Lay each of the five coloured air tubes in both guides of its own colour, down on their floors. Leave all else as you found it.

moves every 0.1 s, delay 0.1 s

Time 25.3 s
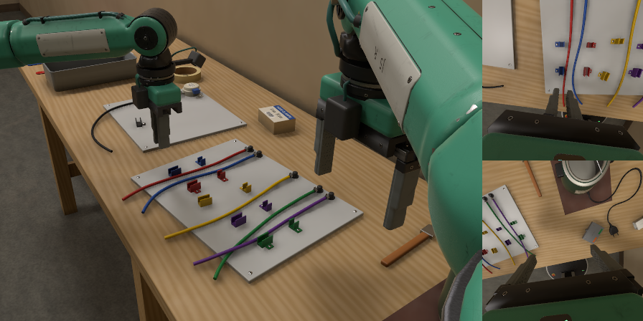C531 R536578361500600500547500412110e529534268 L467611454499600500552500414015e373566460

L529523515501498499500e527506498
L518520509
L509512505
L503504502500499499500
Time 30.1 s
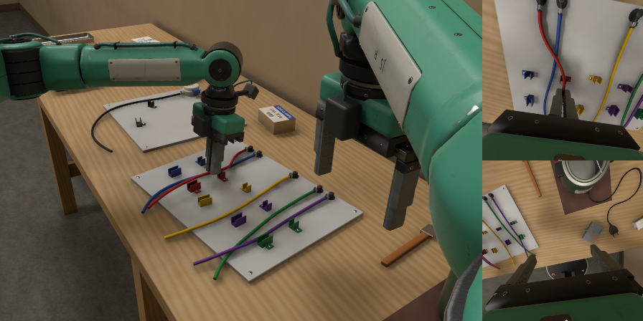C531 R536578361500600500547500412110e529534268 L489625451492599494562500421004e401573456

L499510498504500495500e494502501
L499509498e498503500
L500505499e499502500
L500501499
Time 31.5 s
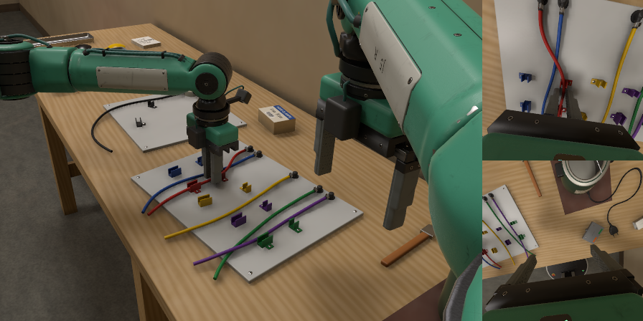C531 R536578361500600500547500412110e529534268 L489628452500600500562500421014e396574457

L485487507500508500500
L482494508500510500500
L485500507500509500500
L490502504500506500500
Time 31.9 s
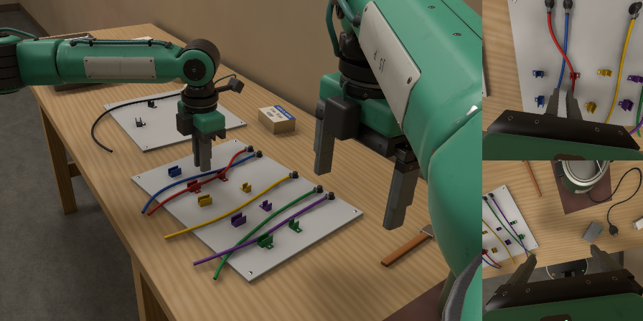C531 R536578361500600500547500412110e529534268 L483624455500600500552500415014e391572458

L496500501
hold
hold
hold
L500504499
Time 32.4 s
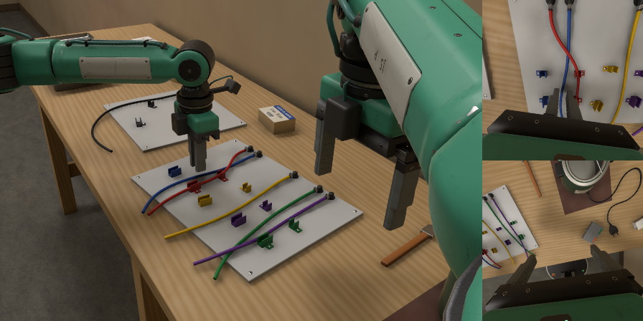C531 R536578361500600500547500412110e529534268 L482625456500600500549500413014e388572458

L500509499
L500512498
L499511499
L499507499
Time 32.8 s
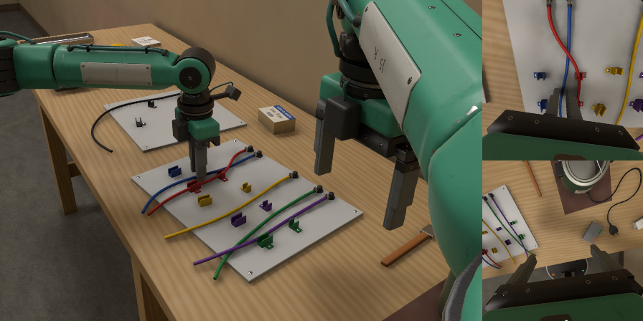C531 R536578361500600500547500412110e529534268 L482629456500600499549500413014e389573458

hold
hold
L500499499500500500485
hold
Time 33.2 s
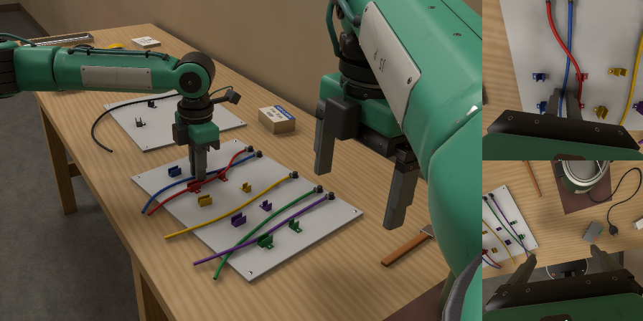C531 R536578361500600500547500412110e529534268 L482630456500600500549500413014e388574458

hold
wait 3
L496496505500497501500
L493492511499493503500
L492487515496492506500
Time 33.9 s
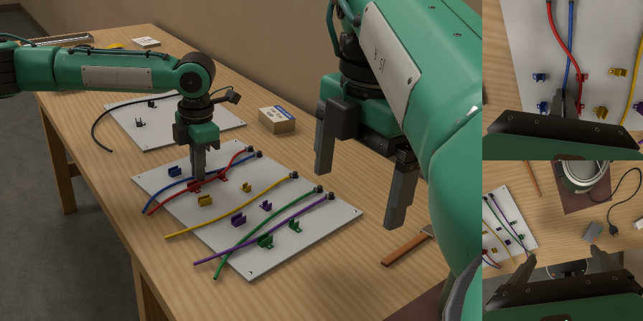C531 R536578361500600500547500412110e529534268 L481630456499600499551500414004e388574458

L493484515495492508500
L495488516496493506500
L495494514499494503500
L496498509500496501500
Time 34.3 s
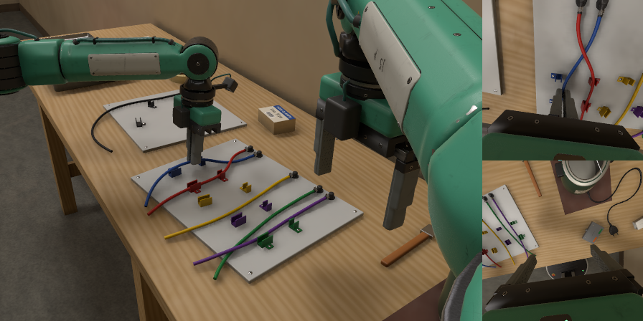C531 R536578361500600500547500412110e529534268 L478625463491599493560500420004e391572458

L498498503
hold
hold
hold
L499502499503498496500
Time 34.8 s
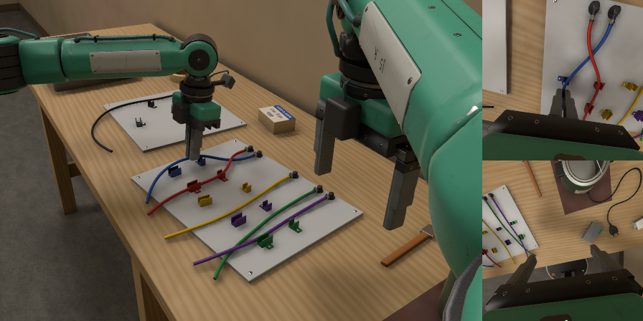C531 R536578361500600500547500412110e529534268 L478625466490599492563500422004e390572458

L499505499506497493500
L498508499506498493500e487501501
L498509498504500495500e493499501
L498508499e495502500
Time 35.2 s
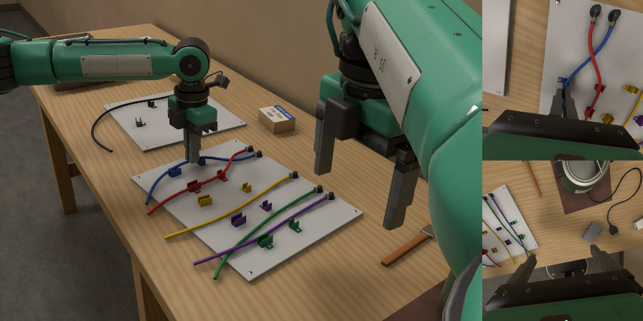C531 R536578361500600500547500412110e529534268 L478627466498600498565500424004e386572458

L499505499501500499500e502503500
hold
L499500499500500500511
hold
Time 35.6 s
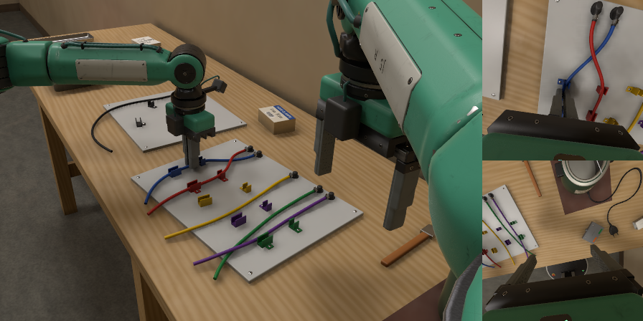C531 R536578361500600500547500412110e529534268 L477630466500600500565500424004e384572459

hold
L500499499
hold
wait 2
L500490498
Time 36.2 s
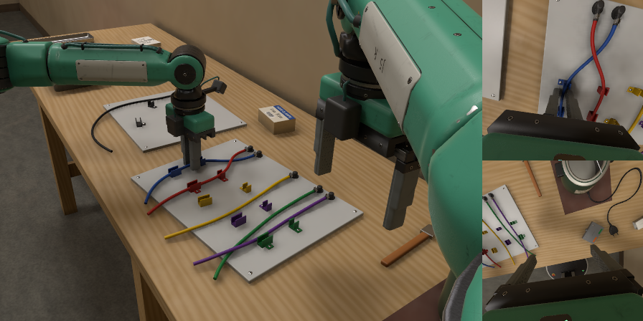C531 R536578361500600500547500412110e529534268 L477630466500600500565500424015e384572459

L503483495
L513482484
L524489472500500500485
L529496467
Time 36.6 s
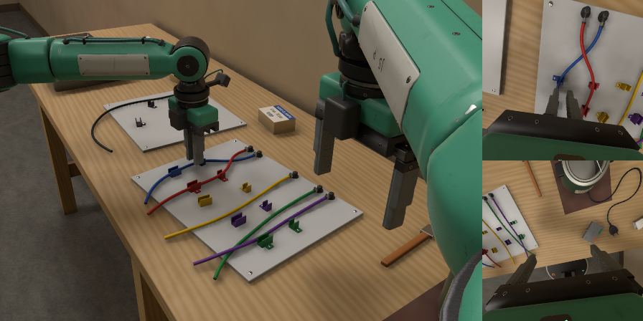C531 R536578361500600500547500412110e529534268 L481625462500600500565500424015e386571459

L526503470
L516508480
L506511491
L501508497
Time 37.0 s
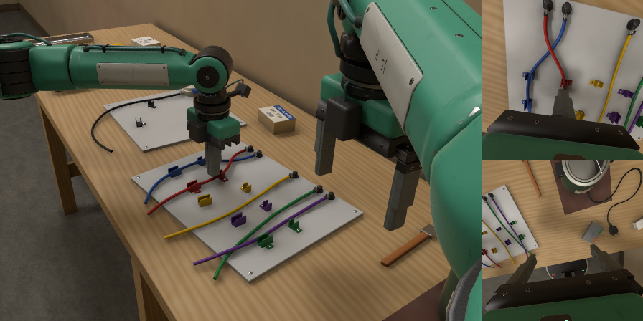C531 R536578361500600500547500412110e529534268 L490627452500600500565500424000e396574457

hold
hold
hold
L500494498500500500515
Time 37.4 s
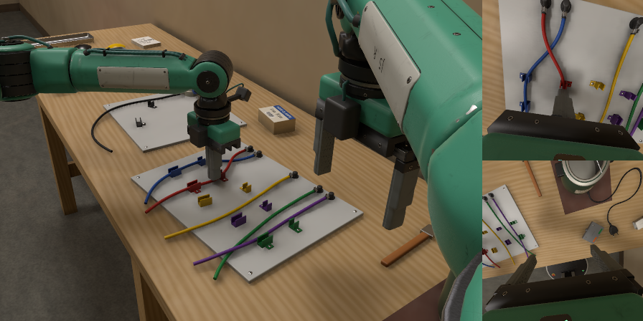C531 R536578361500600500547500412110e529534268 L490629452500600500565500424000e397574456

L502489495
L510486486500498500500
L519487475500496500500e524496494
L527491464500494500500e532497491
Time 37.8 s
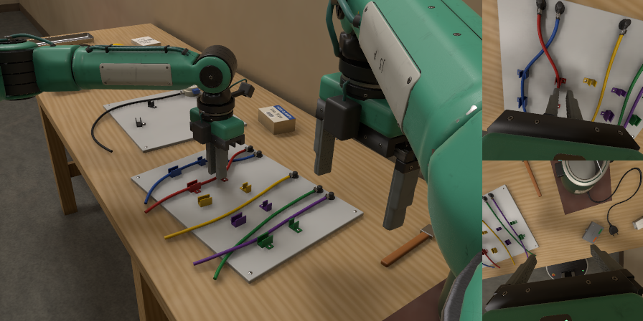C531 R536578361500600500547500412110e529534268 L493625448500600500566500425015e399574456

L530495460501493500500
L526501464501494500500
L520503473500495500500
L510503485
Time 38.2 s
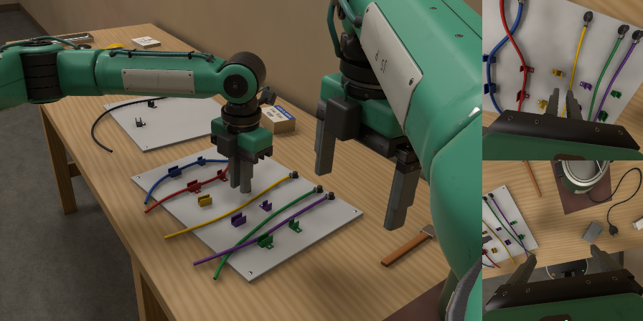C531 R536578361500600500547500412110e529534268 L504624434500600500573500431015e412573452

L504501494
hold
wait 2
L499505498
L498511497
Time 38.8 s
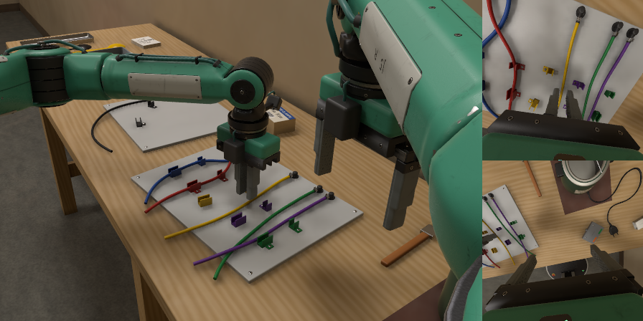C531 R536578361500600500547500412110e529534268 L506625432500600500574500432015e415574450

L498514498
L499511499
L500506499
L500502498
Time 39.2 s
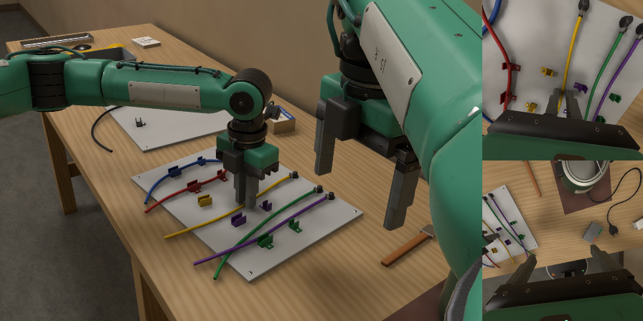C531 R536578361500600500547500412110e529534268 L506630431500600500574500432015e415577450

L499500499
L499499499500500500485
hold
hold
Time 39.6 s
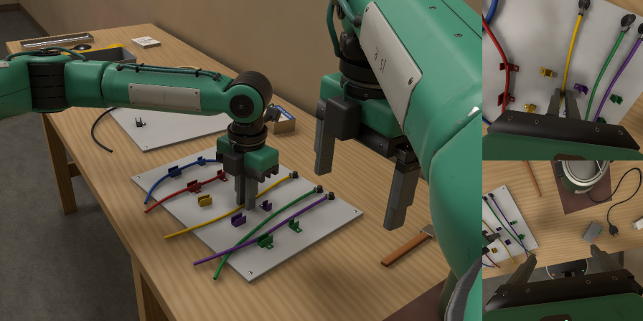C531 R536578360500600500547500412110e529534268 L506631431500600500574500432004e415577450

hold
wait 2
L498492501497505503500
L496485505495510505500
L492483511494512506500
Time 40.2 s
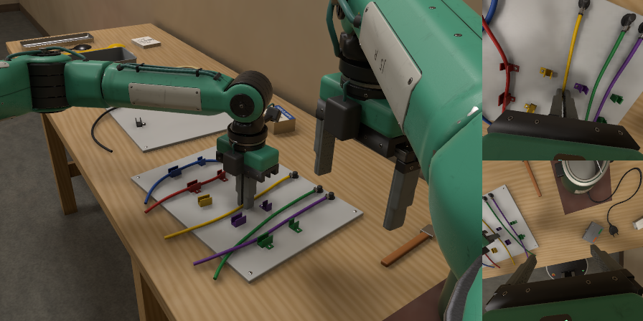C531 R536578361500600500547500412110e529534268 L506630431498600498572500430004e415577450

L487488517496511505500
L487494518498509503500
L489499515499508501500e495495503
L494500508500506500500
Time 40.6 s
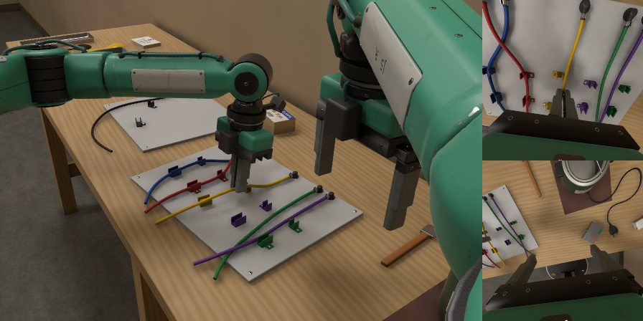C531 R536578361500600500547500412110e529534268 L501625437491599493560500420004e414575451

hold
hold
hold
hold
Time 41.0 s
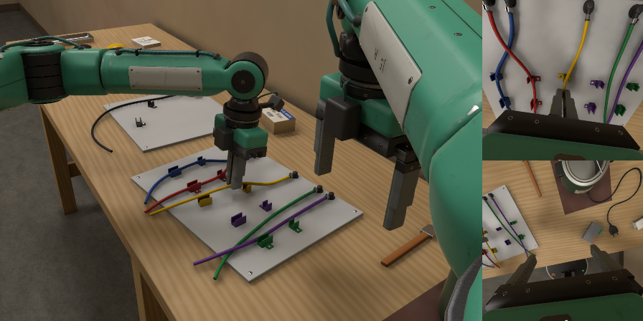C531 R536578361500600500547500412110e529534268 L500626440490599493556500417004e413573451

hold
L499502499503501496500
L499505499505502493500
L498508499505501493500
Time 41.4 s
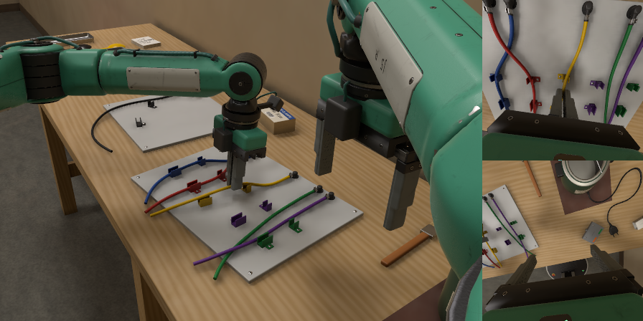C531 R536578361500600500547500412110e529534268 L500626440494600496555500416004e412573452

L498509499503500495500
L499508499502500497500
L500504499
L500502499
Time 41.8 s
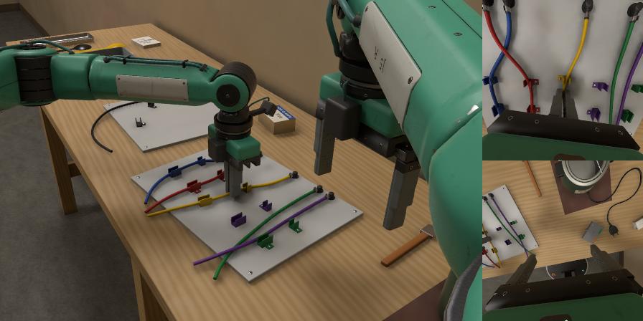C531 R536578361500600500547500412110e529534268 L500630440500600500554500416004e408575453

L499501499500500500511
hold
hold
hold
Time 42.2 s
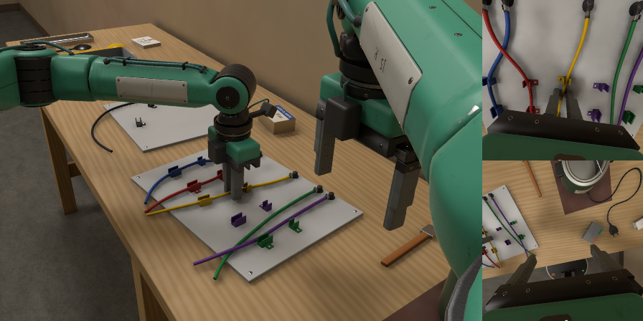C531 R536578361500600500547500412110e529534268 L500631440500600500554500416015e407576453

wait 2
L500491498
L502483496
L508482487500497500500
L515486476500495500500
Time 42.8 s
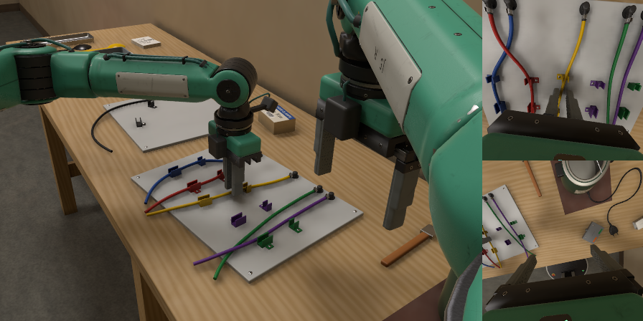C531 R536578361500600500547500412110e529534268 L500627439500600500555500416015e408575453

L521491466500492500500
L525493460500490500500
L527497457500490500500e536500482
L526500458500490500500
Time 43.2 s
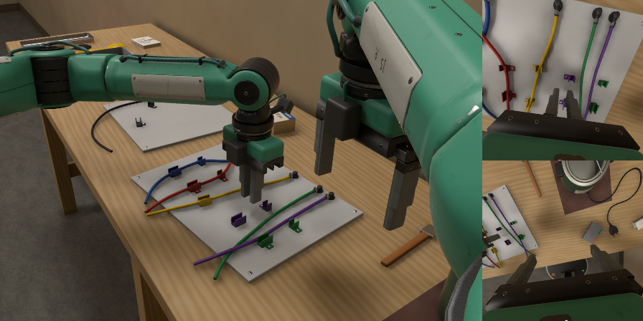C531 R536578361500600500547500412110e529534268 L510623425500600500565500424015e418575449

L521503466501492500500
L515505475500494500500
L508503486
L502501494500499499500
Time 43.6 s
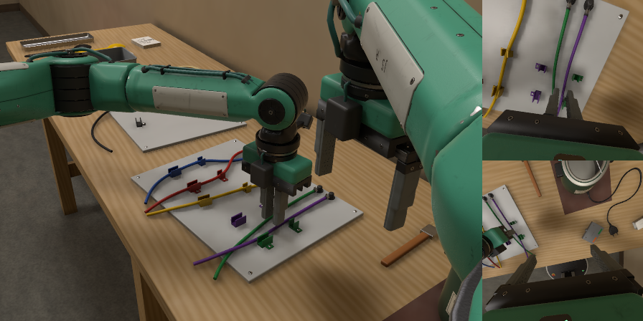C531 R536578360500600500547500412110e529534268 L518625412499600500572500431015e429575442

L499499499
hold
hold
L499504500
L497509500
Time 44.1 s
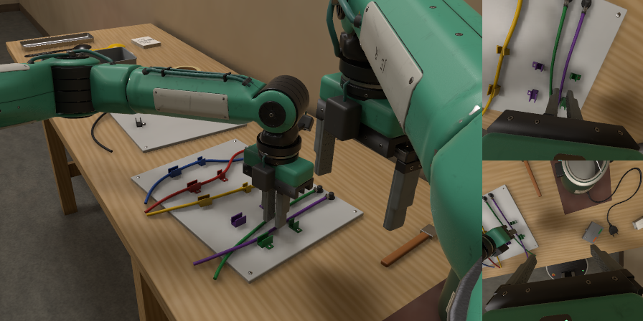C531 R536578360500600500547500412110e529534268 L518625412500600500572500431015e430576442

L497512500500501500500
L499510500
L500506500
L499503499
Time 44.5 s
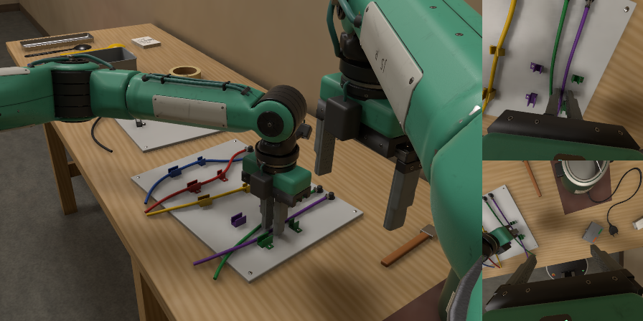C531 R536578360500600500547500412110e529534268 L518630412500600500572500430015e429578441

hold
hold
L499499500500500500485
hold
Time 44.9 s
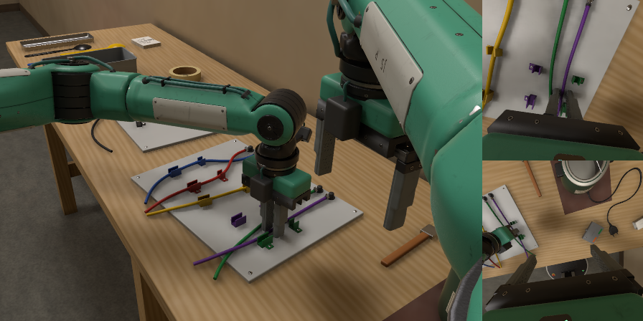C531 R536578360500600500547500412110e529534268 L518631412500600500572500430015e429578441

hold
hold
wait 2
L498492502497501503500
L495485507494502506500
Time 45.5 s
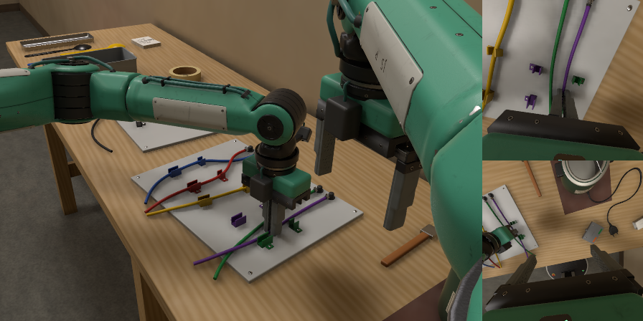C531 R536578360500600500547500412110e529534268 L517631412500600500572500430004e429579442

L490483517494503506500
L486488525496503505500
L486494527e490494508
L489499523499500501500e490495507
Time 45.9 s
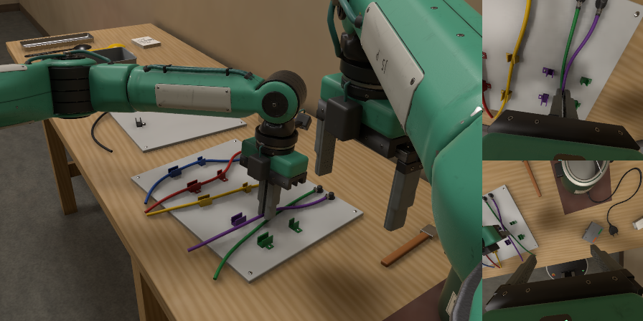C531 R536578360500600500547500412110e529534268 L514626419492599493569500428004e427576443

L494500514e496498503
L498499505
L499499500
hold
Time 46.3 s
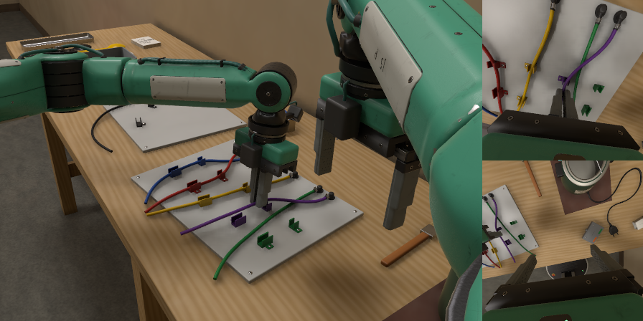C531 R536578361500600500547500412110e529534268 L511625425491599492569500428004e424575445

hold
hold
L500502499503501497500
L500506498506501494500
L498509498506501493500
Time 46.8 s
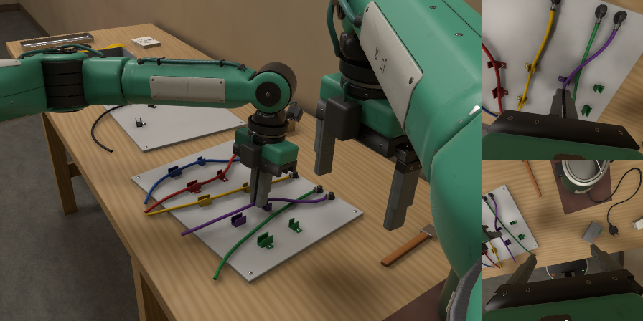C531 R536578361500600500547500412110e529534268 L511626425493599493569500428004e424575446

L498509498504500495500
L499507499502500497500
L500504499501500499500
L500502499
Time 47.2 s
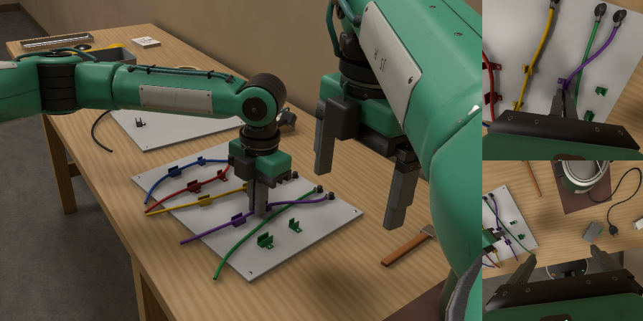C531 R536578360500600500547500412110e529534268 L511630425500600500568500427004e421577447

L499501499500500500511
hold
L500500499
hold
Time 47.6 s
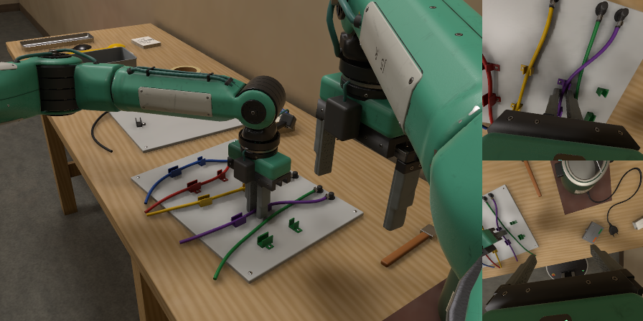C531 R536578361500600500547500412110e529534268 L511631425500600500568500427015e420577447

hold
hold
L499491498
L500483496500499500500
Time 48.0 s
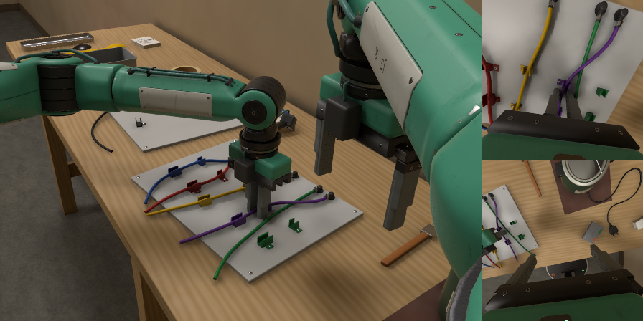C531 R536578360500600500547500412110e529534268 L511630425500600500568500427015e421577447

L503482490500495500500
L504487483500491500500
L505495481500490500500
L504500483501491500500
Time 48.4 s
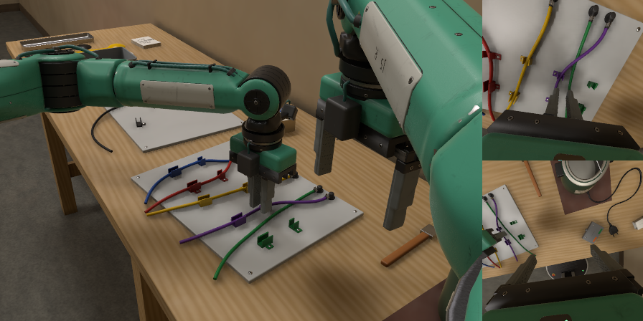C531 R536578360500600500547500412110e529534268 L512624420500600500574499433015e423576446

L502502489500494501500
hold
L500500499500499500500
hold
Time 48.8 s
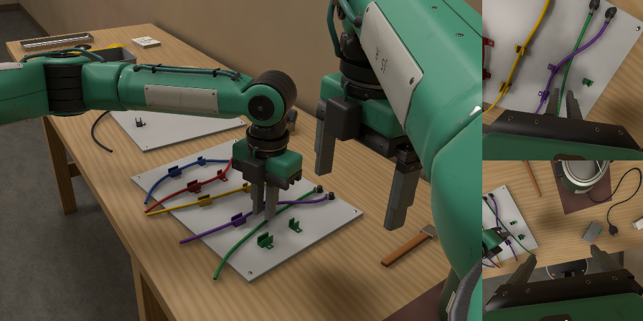C531 R536578360500600500547500412110e529534268 L514625417500600500579500439015e425576445

L499499499
hold
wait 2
L499504500
L499509500500501500500
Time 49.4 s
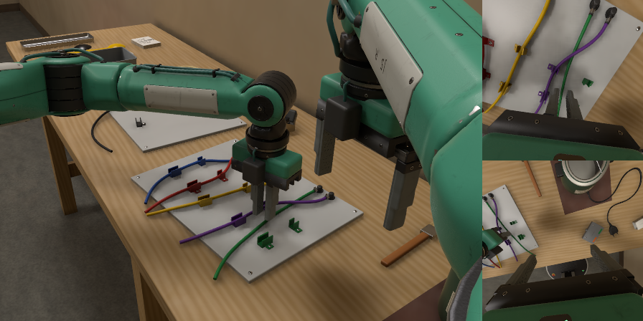C531 R536578360500600500547500412110e529534268 L514625417500600500579500439015e425576445

L499511500
L500509500
L500506499
L499503499
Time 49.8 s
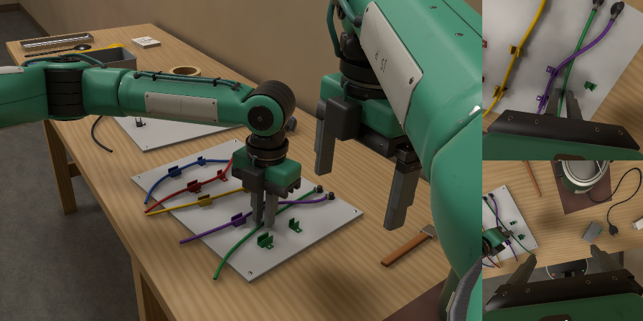C531 R536578360500600500547500412110e529534268 L514630417500600500579500438015e425578444

L499501499
hold
hold
L499498499500500500485
hold
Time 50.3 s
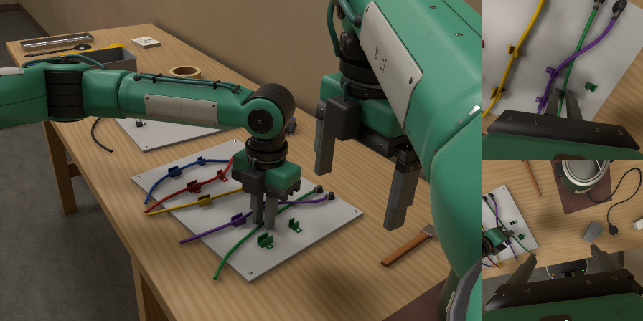C531 R536578360500600500547500412110e529534268 L514631417500600500579500438015e425579444

hold
hold
hold
hold
L505496495499505500500
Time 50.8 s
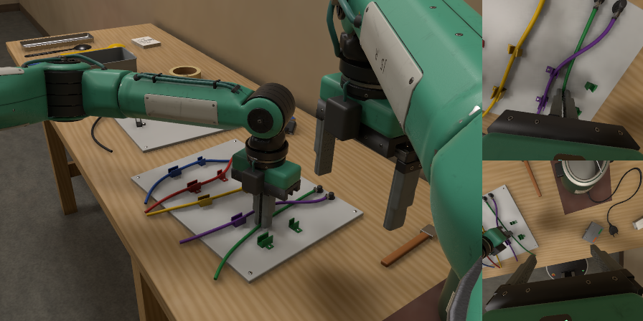C531 R536578360500600500547500412110e529534268 L513630417500600500579500438004e425579444

L510492491498510502500e515493492
L514487489495513505500
L515485490493512507500
L516489491495511505500
